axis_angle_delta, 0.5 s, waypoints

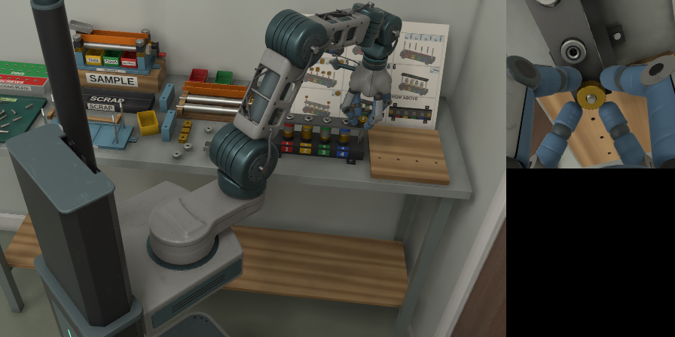R 641 0 117, 0 0 -100, 93 -37 0, 31, tips 0 -25 157, 26 0 157, 0 25 157, -25 0 157. Base. Camera -379 -703 963, 51 56 -65, 76 -65 3

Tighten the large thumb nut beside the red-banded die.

position: -1.4 1.6 3.8; rotation: 0.00 0.00 1.00 29.9; gripper: 3.5; thumb: 0.0 -0.2 0.1; index: 0.0 0.0 0.0; middle: 0.0 0.2 0.0; ring: -0.2 0.0 0.0
base: 0.0 0.0 0.0
